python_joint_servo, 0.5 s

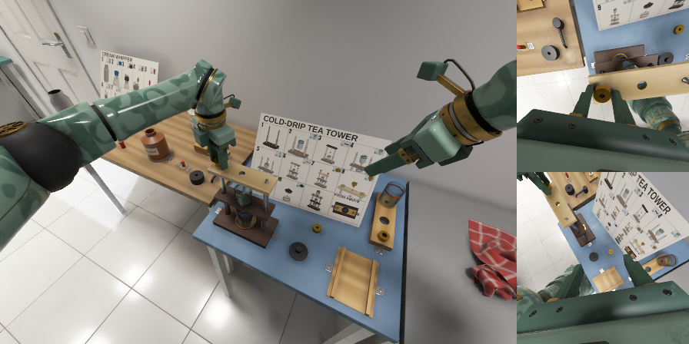R joints 102 77 -85 131 -112 82 -8, 413 -261 389, 39 32 -86, 64 -77 1, 73. L joints 88 11 -84 61 -134 111 -38, 566 71 265, 0 0 -100, -79 -62 0, 35. Torso joints 406. Base. Head -4 45. Camera 125 -6 664, 70 -5 -71, -7 -100 0
right.servo_j([1.789, 1.352, -1.492, 2.281, -1.952, 1.428, -0.141])
right.gripper.move(0.073)
left.servo_j([1.528, 0.187, -1.466, 1.058, -2.339, 1.936, -0.671])
left.gripper.move(0.035)
torso.move(0.406)
base.move(0.000, 0.000, 0.000)
head.move(-0.068, 0.794)

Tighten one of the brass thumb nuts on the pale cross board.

left.servo_j([1.466, 0.178, -1.345, 1.057, -2.493, 2.028, 0.371])
head.move(-0.065, 0.795)
